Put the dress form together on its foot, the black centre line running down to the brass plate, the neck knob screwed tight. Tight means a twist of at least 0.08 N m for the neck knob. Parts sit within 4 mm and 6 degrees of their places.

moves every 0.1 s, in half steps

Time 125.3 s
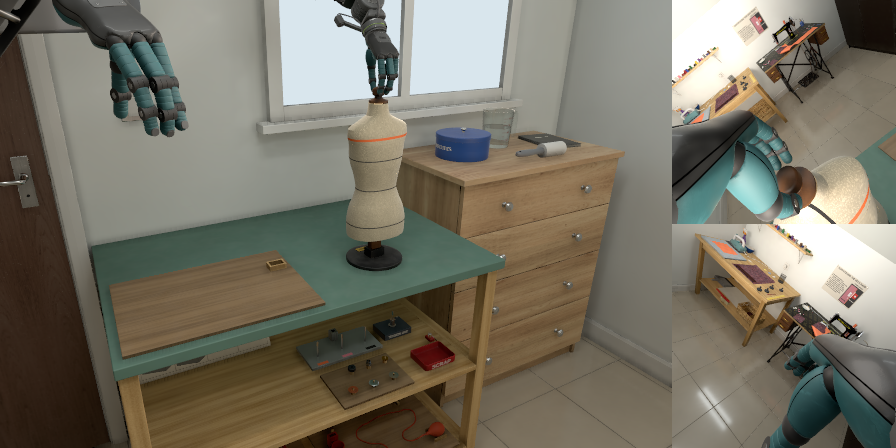C522 R448525389505600505574499433096t515488623i521606624m504606625r487607622e361539390 L527543578500600500462500592038t515479624i524427625m506427625r490460566e447443610

L498500501500404498500
L498498500500404498500
L500498500500406500500
L500500498500416500500
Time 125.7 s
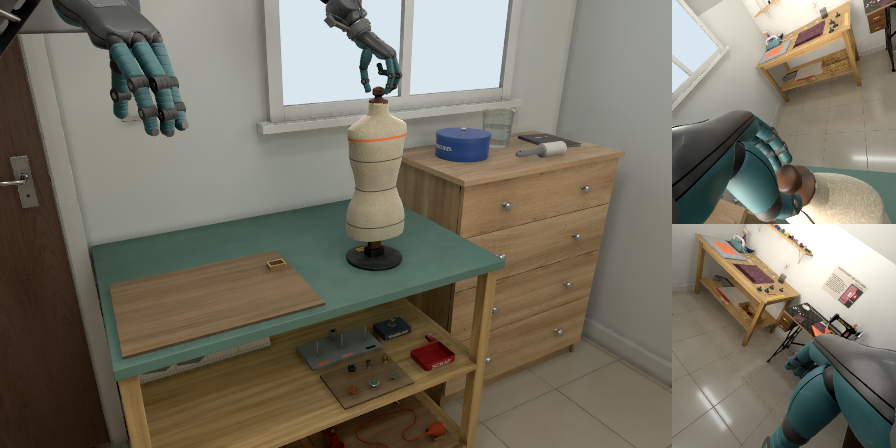C522 R448525389505600505574499433096t515488623i521606624m504606625r487607622e361539390 L527543578499600499406500535038t515479624i524427625m506427625r490460566e448427602

L500500498500432498500t500499500i500501500
L500500500500456498500t500495500i500505500m500504500
L500500500500480500500
Li500505500m500504500
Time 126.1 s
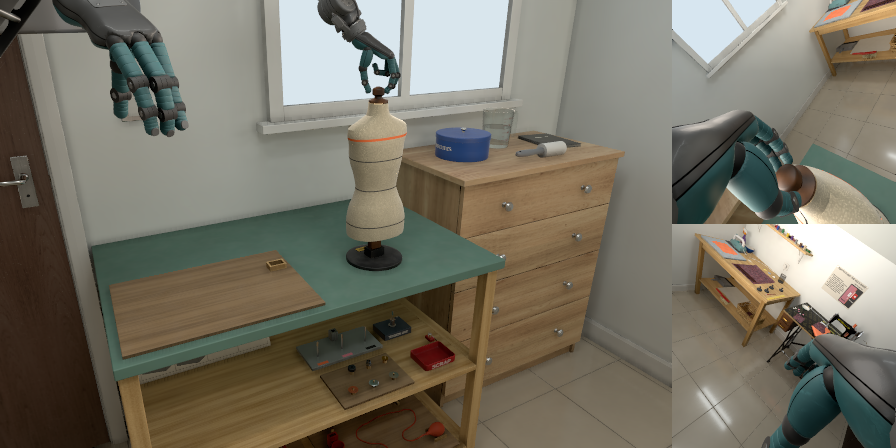C522 R448525389505600505574499433096t515488623i521606624m504606625r487607622e361539390 L527544578500600499400500500031t515476624i524431625m506430625r490460566e453421592

Lt500497500i500503500m500504500
Lt500496499i500502499m500502499
Lt501483496i499508498m500507498r500500498
Lt503471489i498515495m500513495r500500497
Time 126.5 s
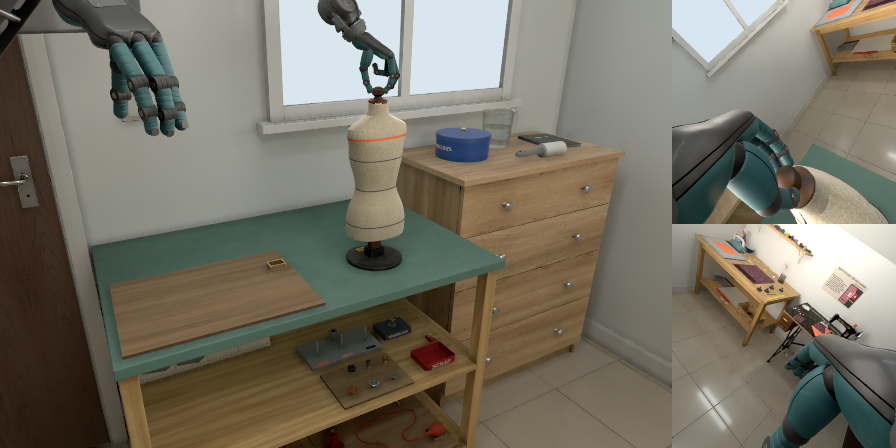C522 R448525389505600505574499433096t515488623i521606624m504606625r487607622e361539390 L527544578500600499400500500024t515472624i524434625m506432625r490460565e453421592

L500500500502514500500t503469488i498516495m500515494
L500502500500536500500i498517495m499516494r500500497
L500500500500562500500t502474490i498515495m499514494r500500497
L500500502500582500500t502477492i498513496m499512496
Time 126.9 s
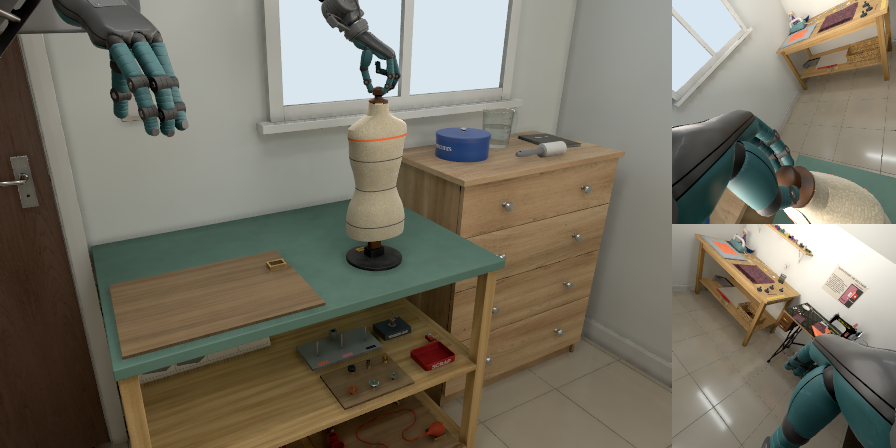C522 R448525389505600505574499433096t515488623i521606624m504606625r487607622e361539390 L527544578500600500406500534022t516471624i524435625m505433624r490460561e449425599

L501502502500592500500t501482494i498509497m500509497r500500497
L501502502500594500500t500487496i499507498m501506498
L500502500500594500500t500491498i499505499m501505499r500499497
L500502500500594500500t500494498i499504499m501503499
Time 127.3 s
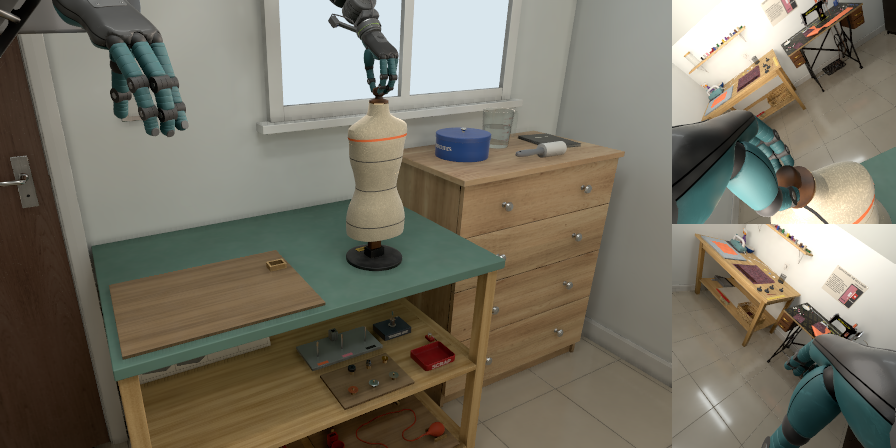C522 R448525389505600505574499433096t515488623i521606624m504606625r487607622e361539390 L527544578501600500444500583023t516472624i524435625m506433625r490459558e446440610

L500502500500594502500t500494499i499504499m500504499r500499498
L500502498500596502500t500493498r500499498
L502502499500588500500t500487497i499506499m500506498r500499499
L502502500502576500500t501484495i499508498m500507497r500499499
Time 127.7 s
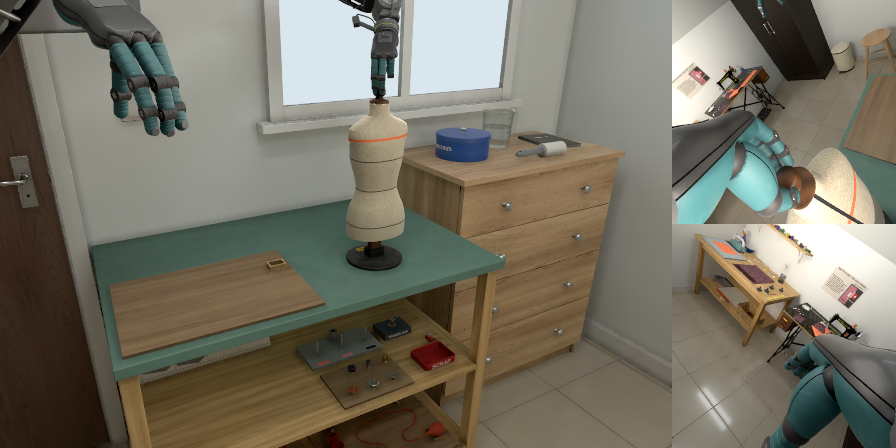C522 R448525389505600505574499433096t515488623i521606624m504606625r487607622e361539390 L528544578501600499517501598024t516472624i524435625m506433625r490458556e453460611

L499502504502568500500t501483495m500508497e513658489
L499502506501560502500t501484496
L502500499501556502500t501487497i499507498m500506498
L501500496502538500500t500495499i500503499m500503499
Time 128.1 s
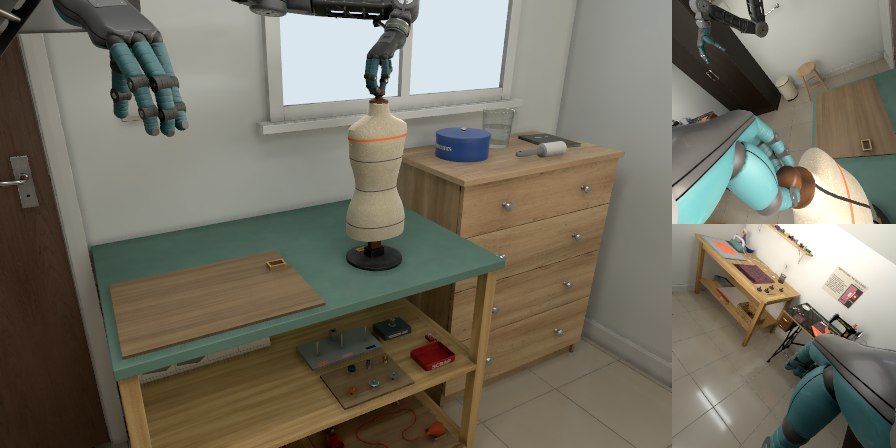C522 R448525389505600505574499433096t515488623i521606624m504606625r487607622e361538390 L528544578500600499558501582023t516472624i524435625m506433625r490457556e457487606

L500500498502518500500t500501500i500499500m500499500
Lt500503500i500497500m500497500
Lt500504500i500495500m500495500
hold
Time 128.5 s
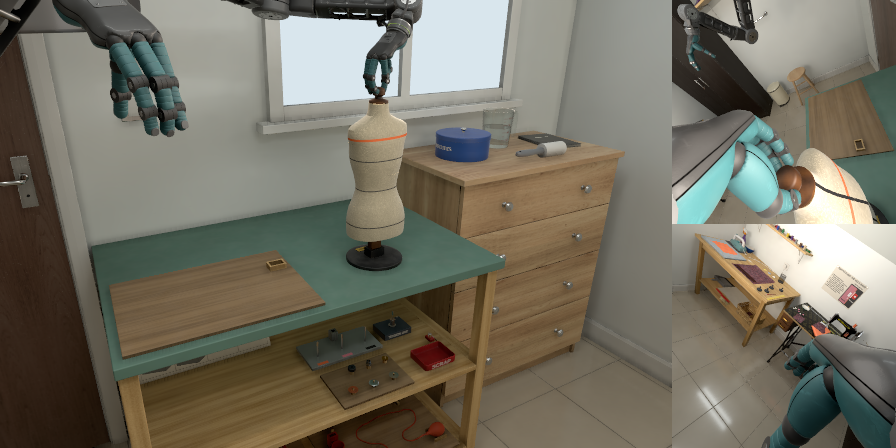C522 R448525389505600505574499433096t515488623i521606624m504606625r487607622e361539390 L528544578500600500561500579031t516476624i524431625m506429625r490457556e459489605

Li500496500m500498500r500501502
Lt500502500i500497500m500499500r500501505
Lr500502508
L500498500500484500500t499502500r500502506
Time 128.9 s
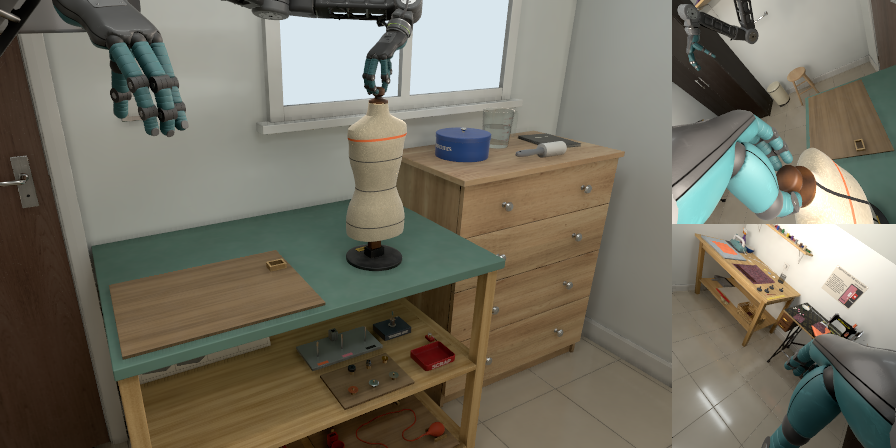C522 R448525389505600505574499433096t515488623i521606624m504606625r487607622e361539390 L528544578500600500560501580035t516478624i524428625m506428625r490459562e459489605

L500500502500460500500r500501505
L498500501500442498500r500500503e470414542
L499500498499434498500
L500498498498426500500e478344515
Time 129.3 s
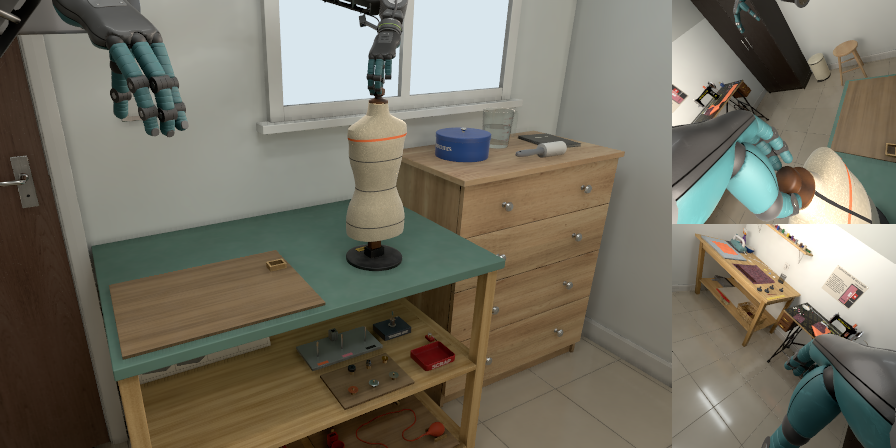C522 R448525389505600505574499433096t515488623i521606624m504606625r487607622e361539390 L527544578500600500520500598037t515479624i524428625m506428625r490460566e453471612

L502498500498416500500
L499500504499408498500
L499502506500404498500
L500500502498402500500
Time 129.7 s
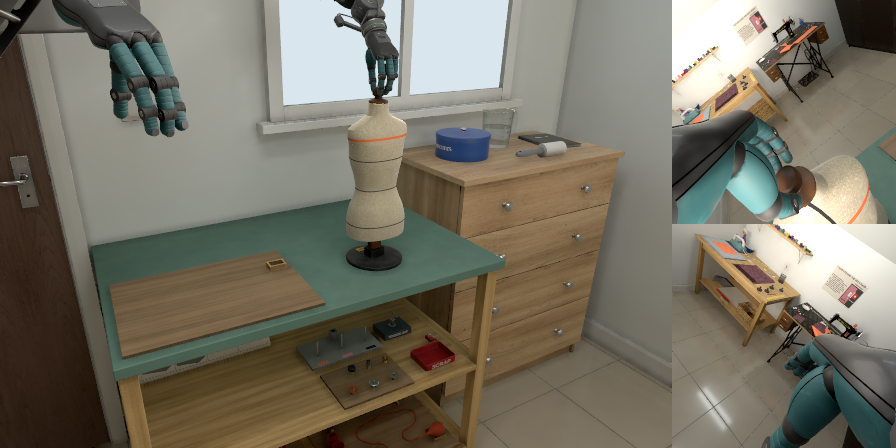C522 R448525389505600505574499433096t515488623i521606624m504606625r487607622e361539390 L527544578500600500453500588037t515479624i524427625m506428625r490460566e448445611

L500500502498404500500
L500500502500406498500
L498498500500406498500
L499498498500410498500
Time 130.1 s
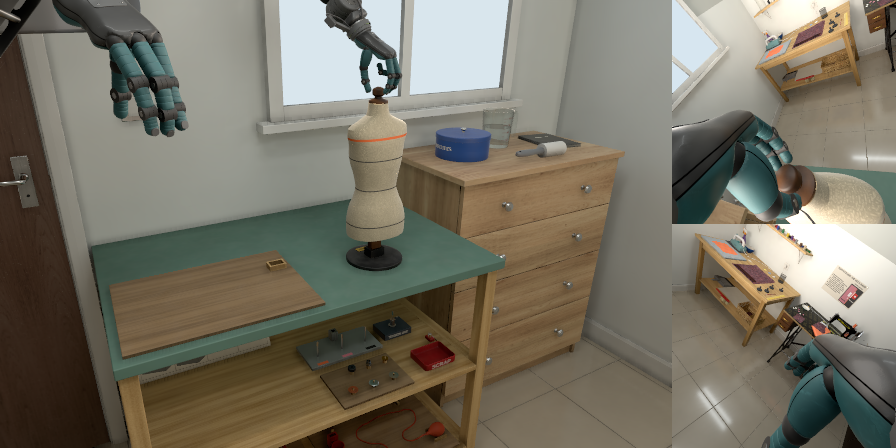C522 R448525389505600505574499433096t515488623i521606624m504606625r487607622e361539390 L527544578500600500410500544037t515479624i524427625m506428625r490460566e446429604

L500500498500424498500
L500500498500444500500t500496500i500504500m500504500
L500500500500468500500
L502500500500488500500t500496500i500504500
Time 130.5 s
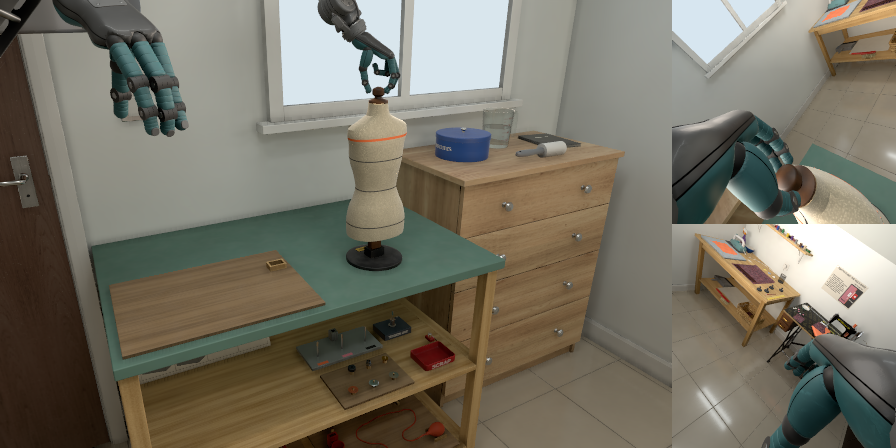C522 R448525389505600505574499433096t515488623i521606624m504606625r487607622e361539390 L527544578500600500400500501031t515476624i524430625m506430625r490460566e453421592

Lt500497500i500504500m500504500
L500500500t501500500i499500500m500500501
Lt501489498i499505499m500505499r500500499
Lt502475492i498511497m499511496r500500497
Lt503466486i498517494m499516492
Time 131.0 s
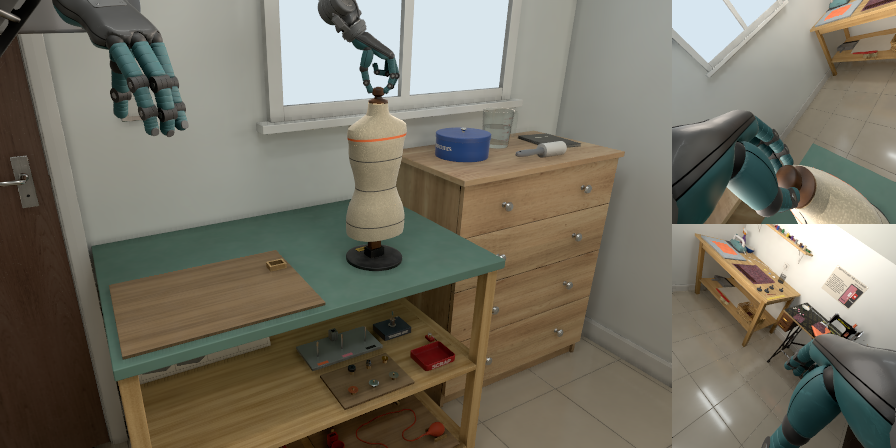C522 R448525389505600505574499433096t515488623i521606624m504606625r487607622e361539390 L527544578500600499400500500025t515473624i524433625m506433625r490459565e453421592

Lt503471488i498515495m499515493r500500497
Lt503474490m500515494r500500497
L500500500500514500500t502477492i498513496m500514495
L500500500500536500500t502480493i498512497m500511496r500500497
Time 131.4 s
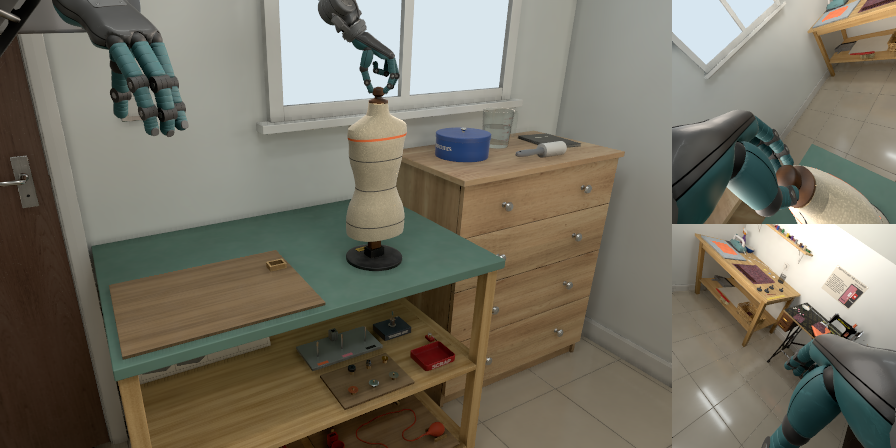C522 R448525389505600505574499433096t515488623i521606624m504606625r487607622e361539390 L527544578500600499400500502022t515471623i524434625m506433625r490459561e452422593

L500502502500560500500t501483495i499509498m500509497r500499497
L501502502500582500500t501487497i499507499m500507498
L500502502500592500500t500491498i499506499m500506499r500499498
L500502500500594500500t500493498i499504499m500505499r500499498
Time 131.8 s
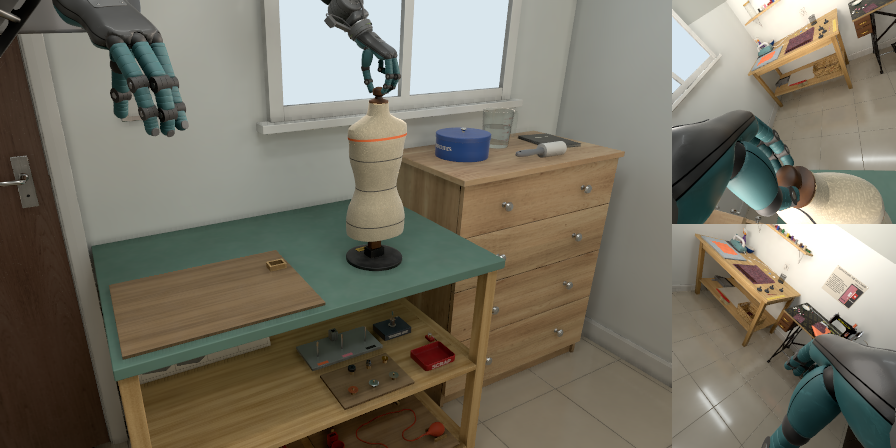C522 R448525389505600505574499433096t515488623i521606624m504606625r487607622e361539390 L527544578500600500413500550023t515472624i524434625m506433625r490459558e445433607

L500502500500594500500t500494499m500504499
L500502500500596500500t500495499i500503499m501503499
L500502500500596500500t500493498
L500502498501594502500t500491498i500504499m500504498r500499500
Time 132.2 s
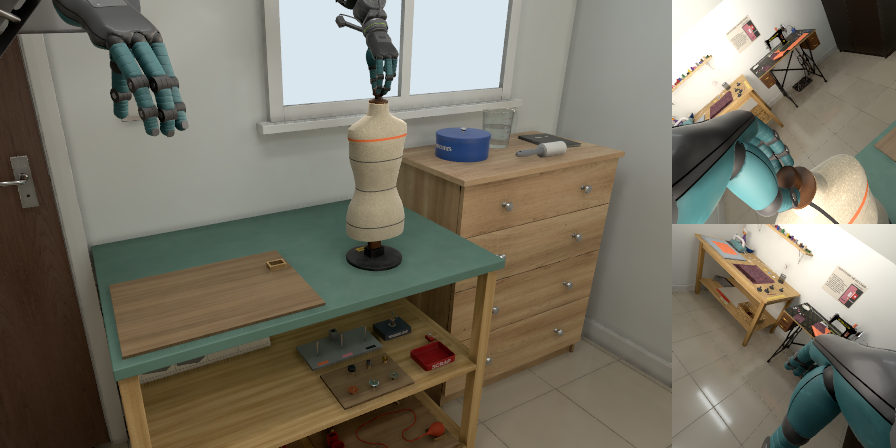C522 R448525389505600505574499433096t515488623i521606624m504606625r487607622e361539390 L527544578501600499477501597024t515473624i524434625m506433625r490458556e449449611

L500502498501588502500
L501502502500576500500t500489498i499505499m500506498
L501502504500568500500t500487496i499507498e515652487
L499502504502562500500
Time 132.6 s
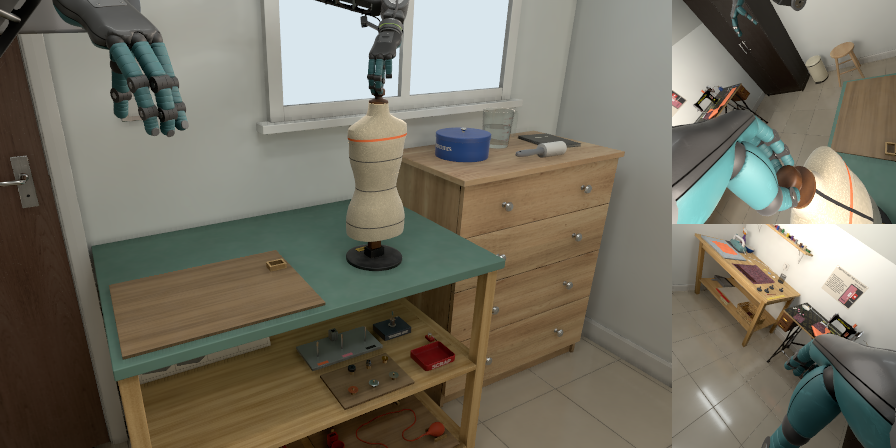C522 R448525389505600505574499433096t515488623i521606624m504606625r487607622e361539390 L527544578501600499530501596024t515472624i524434625m506433625r490457556e454477611

L500502498502556500500t500489497i499506498
L500500498501538502500t500495499i499502499m500503499
L500500498501518502500t500501500i500499500m500499500
Lt500503500i500497500m500497500
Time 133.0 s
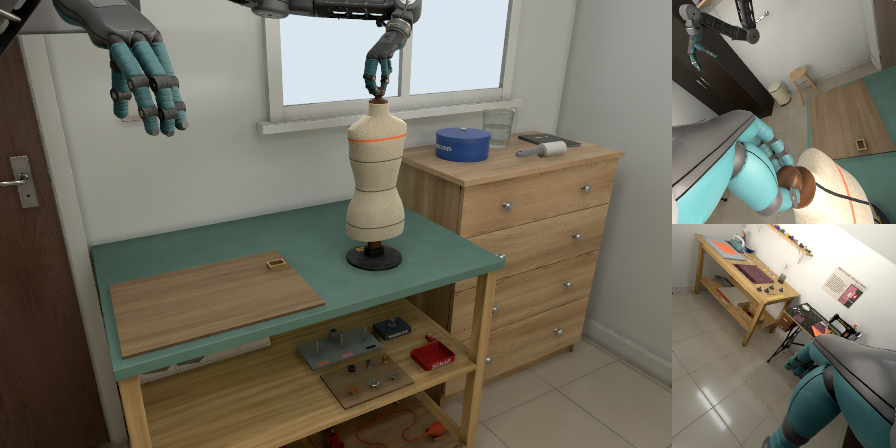C522 R448525389505600505574499433096t515488623i521606624m504606625r487607622e361539390 L527544578500600499561501579025t515473624i524434625m506433625r490457556e459488605

Lt500505500i500495500m500495500
L500500500t500505500i500494500m500494500r500502503
Lm500497500r500501505
Lr500501505
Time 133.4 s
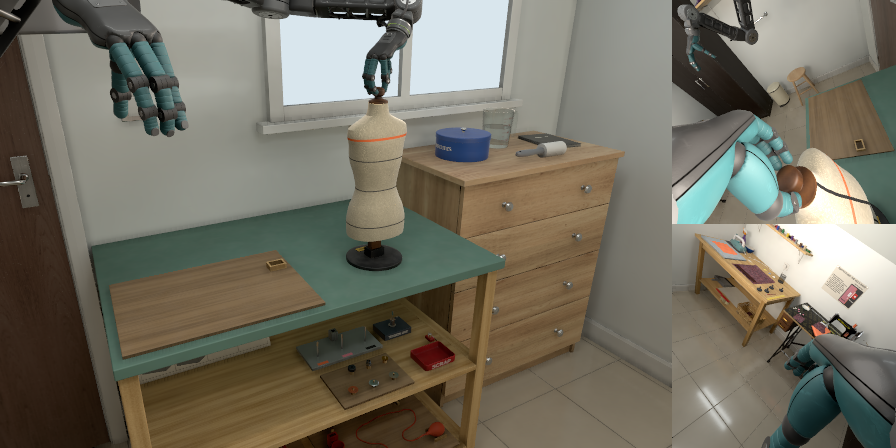C522 R448525389505600505574499433096t515488623i521606624m504606625r487607622e361539390 L527544578500600499561501579036t515478624i524428625m506427625r490458559e459488605

L500500500500498500500r500501506
L500500500500480498500
L500500502500456498500r500501504
L500498502500440500500
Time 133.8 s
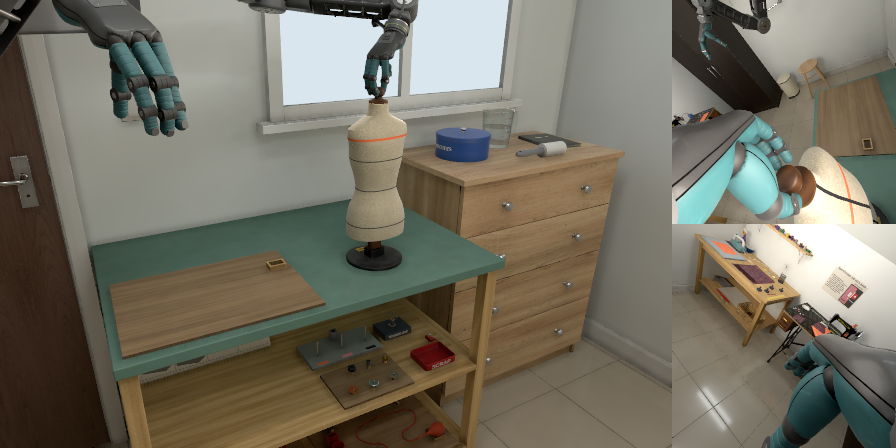C522 R448525389505600505574499433096t515488623i521606624m504606625r487607622e361539390 L527544578500600500548500588037t515479624i524427625m506427625r490459565e456484608

Re500500502 L500498498498432500500e475364527
L501498496498424500500
L501498502498412500500
L500502502498406500500
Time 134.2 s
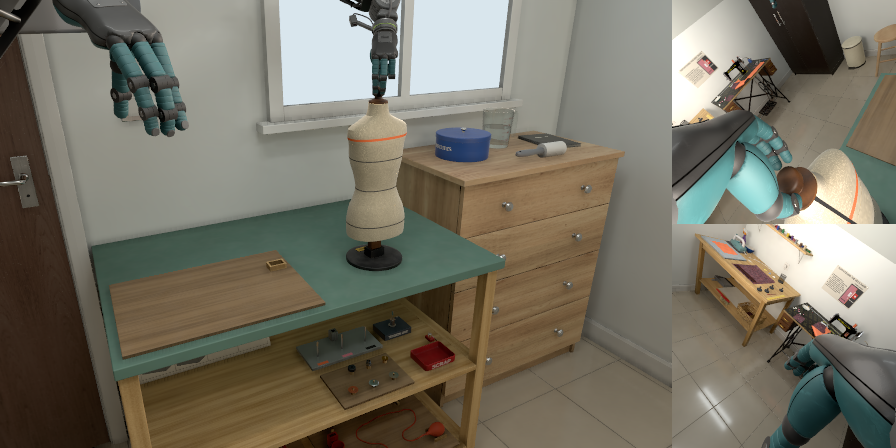C522 R448525389505600505574499433096t515488623i521606624m504606625r487607622e361539390 L527544578499600500493500600037t515479624i524427625m506427625r490459566e451455611

L499500504500404498500
L497498503500404498500
L498498501499404498500
L500500500499404498500
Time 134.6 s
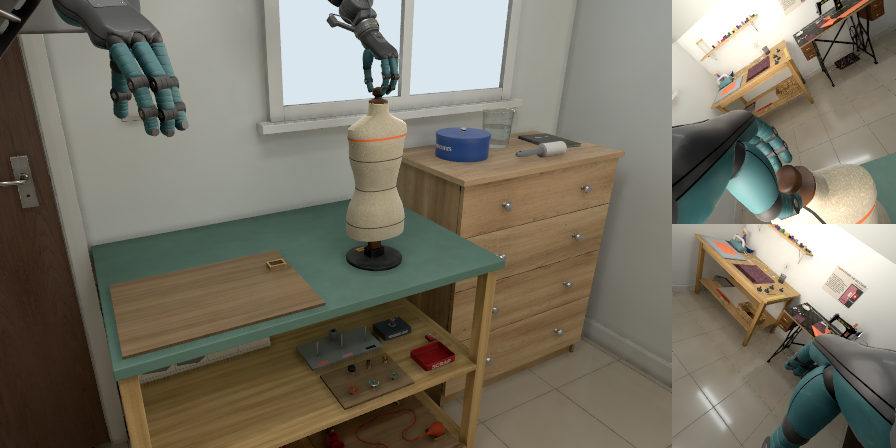C522 R448525389505600505574499433096t515488623i521606624m504606625r487607622e361539390 L527544578500600500429500570037t515479624i524427625m506427625r490459566e445436608

L500500500500404500500
L500500498500412500500
L500500498500428498500
L500500500500448498500
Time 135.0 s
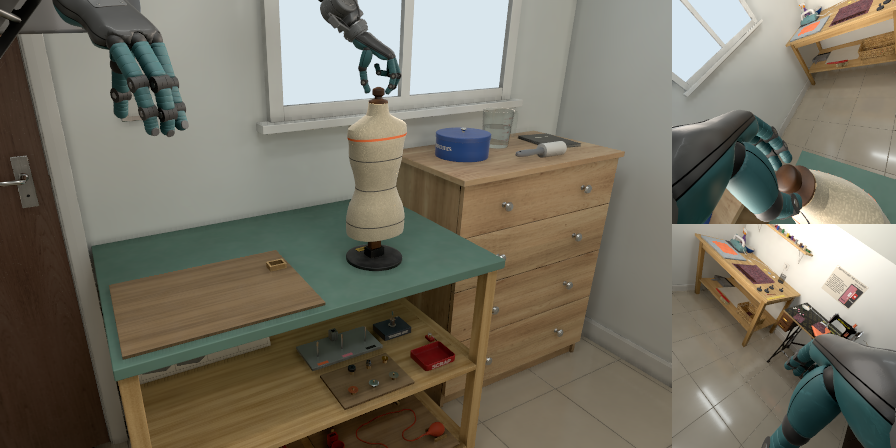C522 R448525389505600505574499433096t515488623i521606624m504606625r487607622e361539390 L527544578500600499401500512037t515479624i524427625m506427625r490459566e451423596

L500500500500474500500
L500500498500492500500
hold
L500500500
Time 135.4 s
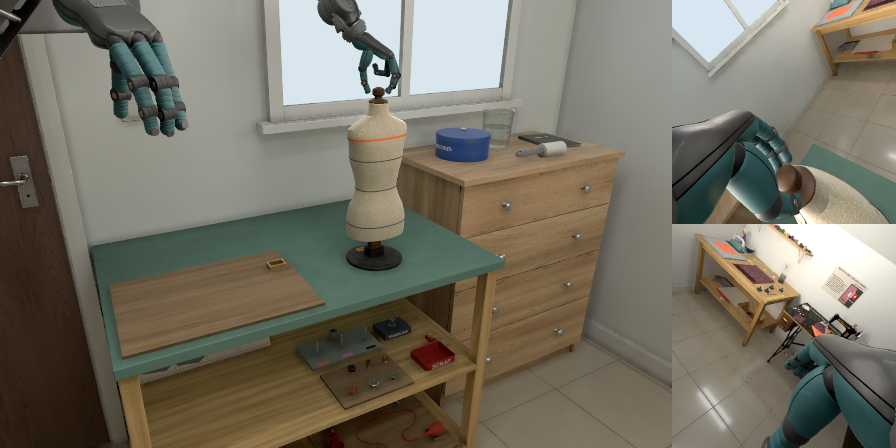C522 R448525389505600505574499433096t515488623i521606624m504606625r487607622e361539390 L527544578500600499400500500037t515479624i524427625m506427625r490459566e453421593

hold
hold
Lt500492500i500508500m500509500
Lt500489500i500511500m500511500
Lt500496501i500505501m500501500
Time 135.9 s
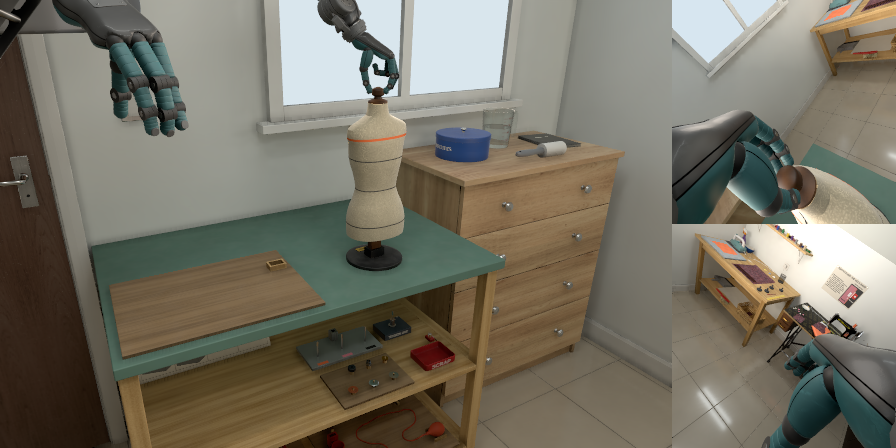C522 R448525389505600505574499433096t515488623i521606624m504606625r487607622e361539390 L527544578500600499400500500026t515474624i524433625m507433626r490459566e453421593

Lt500497499i499499500m500500499r500500499
Lt501489496i499501498m499503497r500500497
Lt501487496i499503498m499506497
L500500500500508500500t501491497m500505498r500500497
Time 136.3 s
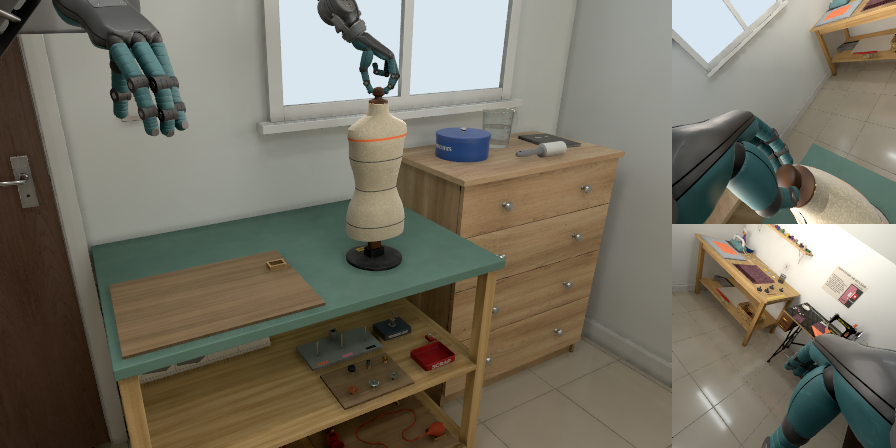C522 R448525389505600505574499433096t515488623i521606624m504606625r487607622e361539390 L527544578500600500400500501024t515471623i524432625m506432624r490459563e453421593

L500500500500530500500t501490498i499507499m500508498r500500497
L500500500500552500500t500490498
L500500500500574500500m500507499r500500497
L500502500500588500500t500486496m500507498r500500497
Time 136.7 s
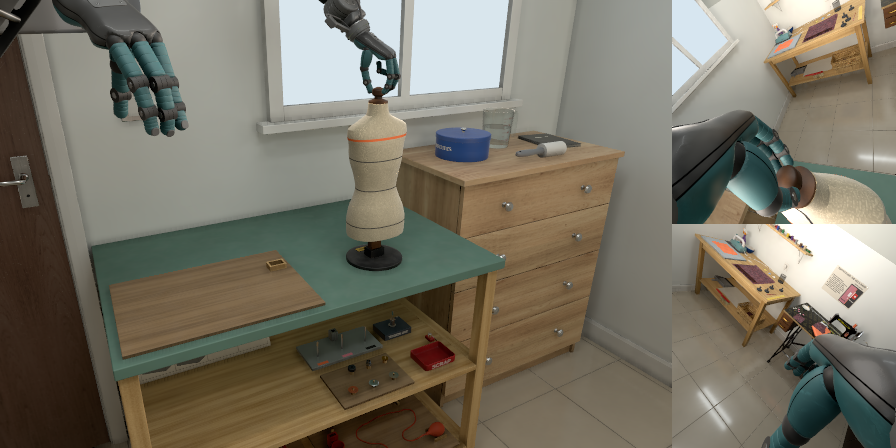C522 R448525389505600505574499433096t515488623i521606624m504606625r487607622e361539390 L527544578500600500407500537024t516472624i523434625m506434625r490459560e447428602

L500502502500592500500t500484495i499506498
L500502502500592502500t500482495i499507498m500508497r500499497
L500502500500592502500
L500502500500592500500i499508498
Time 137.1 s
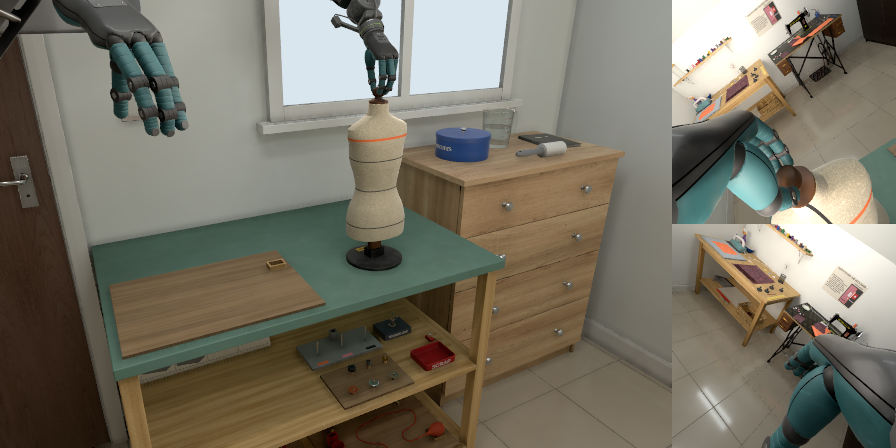C522 R448525389505600505574499433096t515488623i521606624m504606625r487607622e361539390 L527544578500600500461501592023t516472624i523434625m506434625r490458557e447443610

L500502498500594500500r500499499
L500502498500590502500
L500502498501578502500
Re500500500 L500502502502566500500e513644497
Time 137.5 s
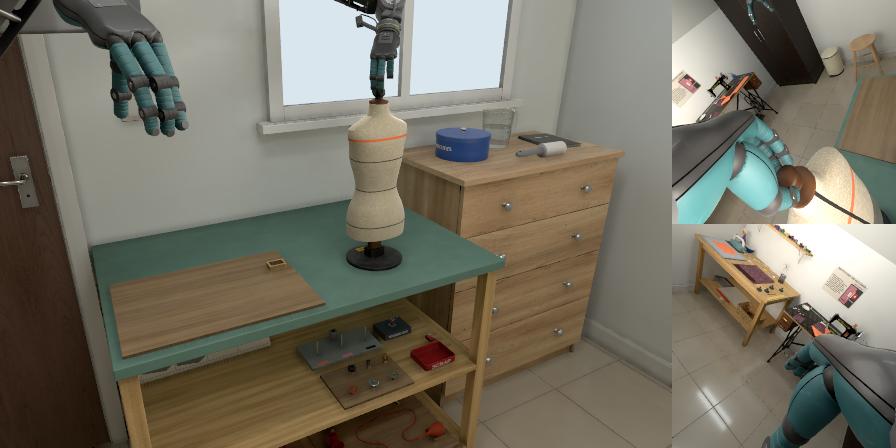C522 R448525389505600505574499433096t515488623i521606624m504606625r487607622e361539390 L528544578500600499523501597023t516472624i523434625m506433625r490458556e453464611

L499502506502556500500
L500502500502550500500
L500502498501542502500
L501502496501532502500t498483495r500499500
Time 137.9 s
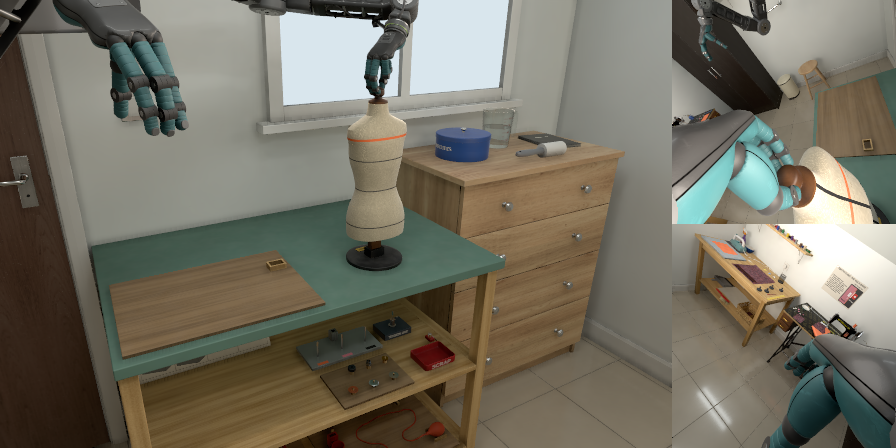C522 R448525389505600505574499433096t515488623i521606624m504606625r487607622e361539390 L527544578500600499553501585023t517471624i523434625m506434625r490458556e457486607

L501502496500518500500
hold
L498502500t496483495
L498502500502500500500
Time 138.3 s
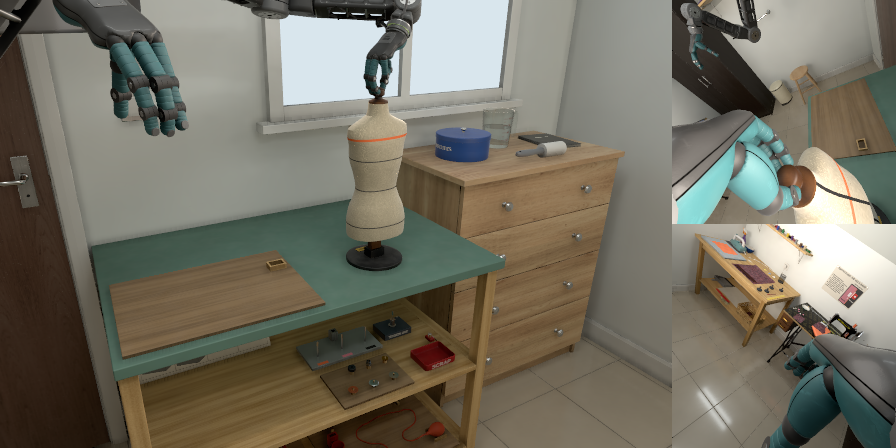C522 R448525389505600505574499433096t515488623i521606624m504606625r487607622e361539390 L528544578500600499560501580023t517471624i523434625m506434625r490457556e458488605

L500502500502502500500
L500502498500512500500
L500502498500518500500
L499502498500512500500t495483495
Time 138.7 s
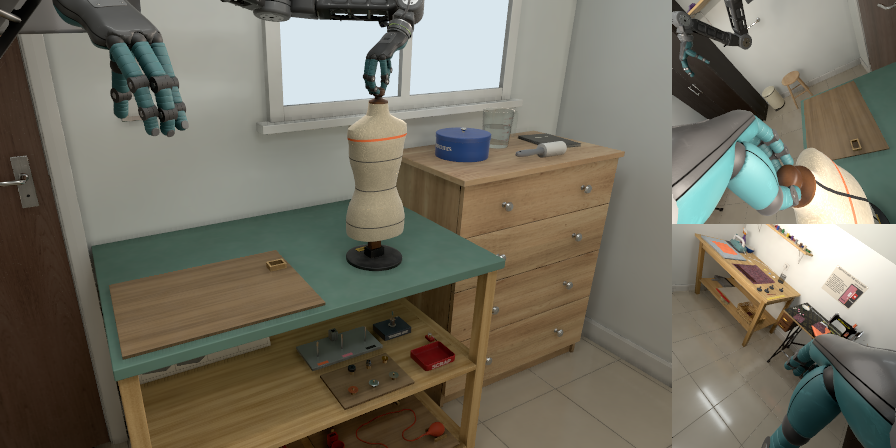C522 R448525389505600505574499433096t515488623i521606624m504606625r487607622e361539390 L528544578500600499566501575023t517471624i523434625m506434625r490457556e460490604

hold
hold
hold
L500502498500512500500
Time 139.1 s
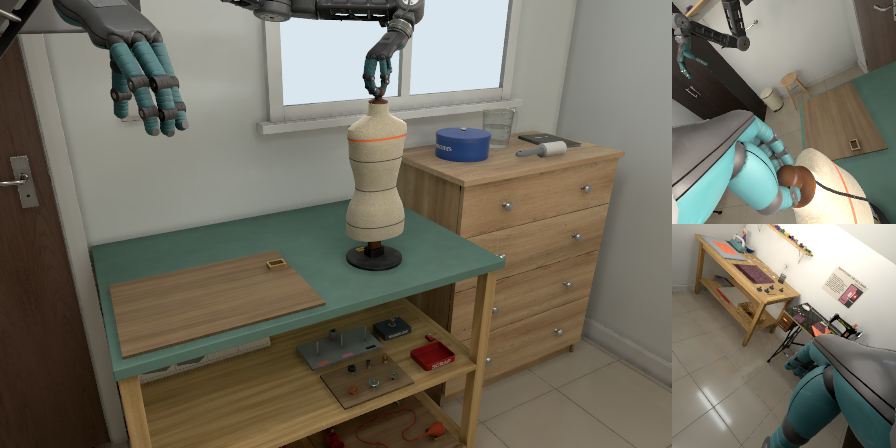C522 R448525389505600505574499433096t515488623i521606624m504606625r487607622e361539390 L527544578500600499567501574023t516471624i523434625m506434625r490457556e460490603

L500502500500520500500
L500502498500514500500t494483495i500508498
hold
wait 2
Lt497492498i499504499m500504499
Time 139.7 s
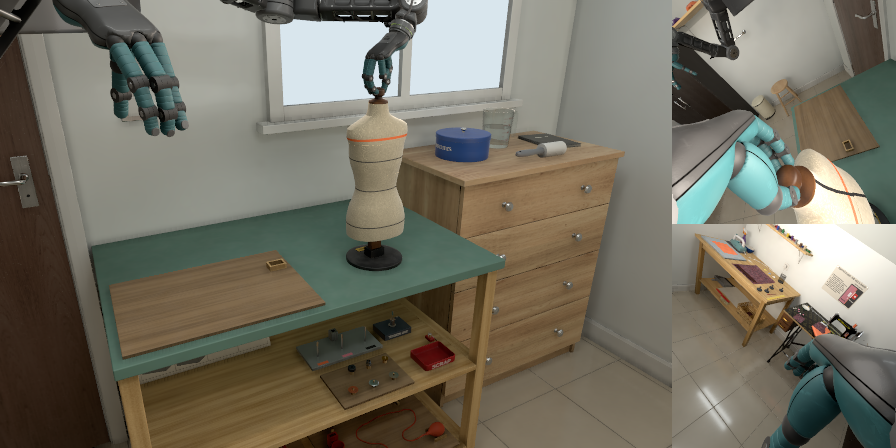C522 R448525389505600505574499433096t515488623i521606624m504606625r487607622e361539390 L528544578500600499574501568024t516472624i524434625m505433625r490457556e462491602

Lt501500500i499500500m500501500
Lt500502500i500498500m500498500
Lt500504500i500496500m500496500
Lt499507500i500492500m500492500r500501502
Lt498508500m501493500r500502506
L500500500t499505500i500496500m501496500r500503507
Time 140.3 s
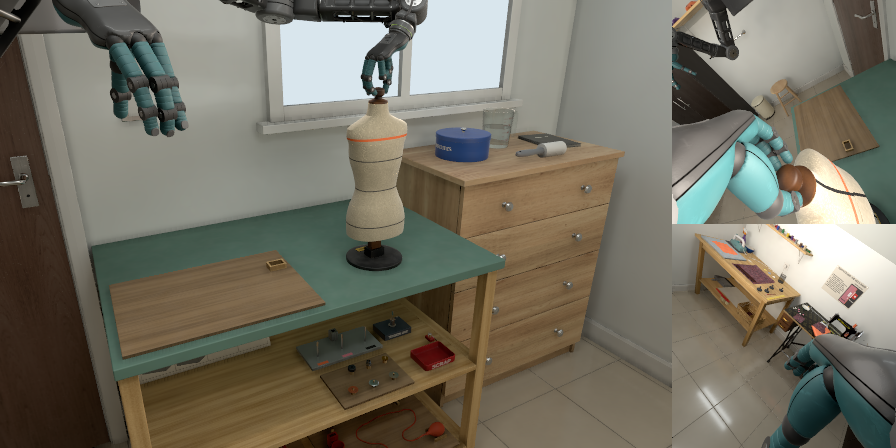C522 R448525389505600505574499433096t515488623i521606624m504606625r487607622e361539390 L528544578500600499574501567038t516479624i524426625m506426625r490458558e462491602

Lt499502500r500502506
L500492500t500511500i500490500m500490500r500501504
L500478500t500513500i500487500m500488500r500500503e501480506
L500462500t500511500e502472509
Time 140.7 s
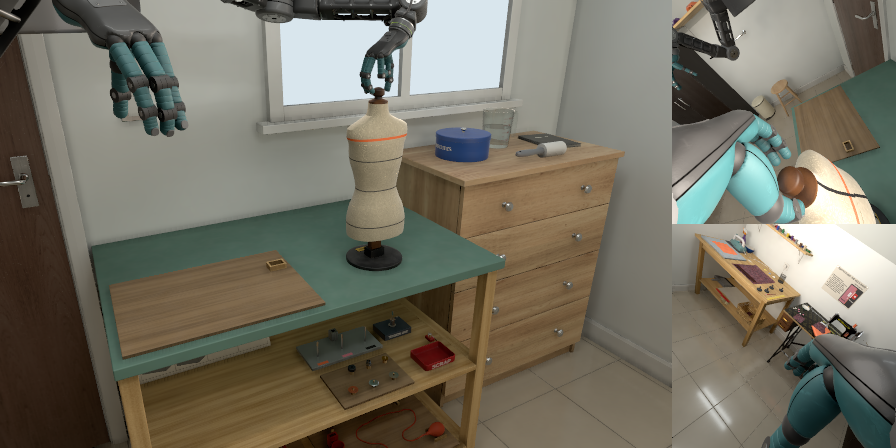C522 R448525389505600505574499433096t515488623i521606624m504606625r487607622e361539390 L527542578500600499574501567056t515488624i524418625m506417625r490460565e462489602

L500450500m500495500
L500444500
L500442500e503476505
L500448500e503474505
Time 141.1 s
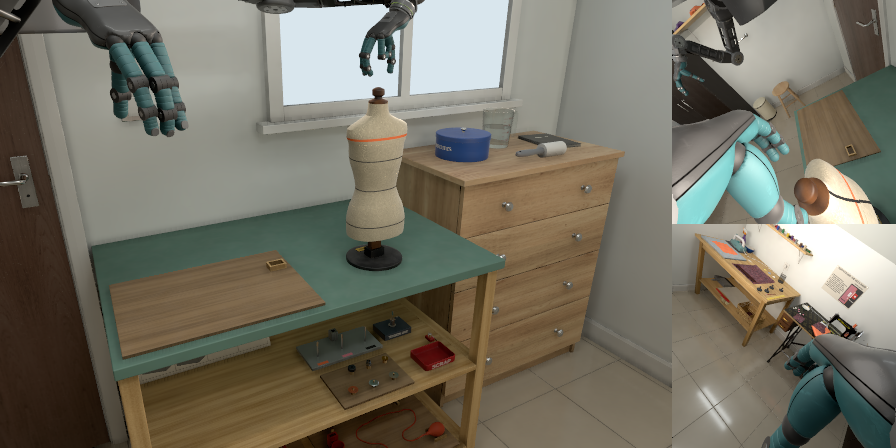C522 R448525389505600505574499433096t515488623i521606624m504606625r487607622e361539390 L528532578500600499574501567066t515494624i524413625m506413625r490460566e462484604

L500458500
L500472500
hold
hold
